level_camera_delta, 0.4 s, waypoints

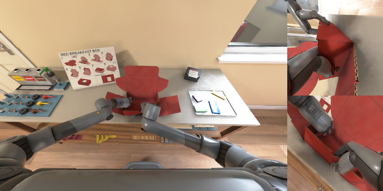R 4 624 330, -2 100 -5, -13 5 99, 2, tips 17 39 122, 25 59 124, 6 56 124, -13 53 121. L -128 645 443, 6 71 71, -100 6 2, 0, tips 14 -43 121, 24 -56 125, 6 -55 125, -13 -55 121. Base. Head 0 52. Camera 670, 0 79 62, 100 0 0

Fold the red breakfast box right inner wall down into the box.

R505440500511500498524t500487502i501512500m500513500r499513500 L496512503502500500500t509466481i498523489m500514493r500504498
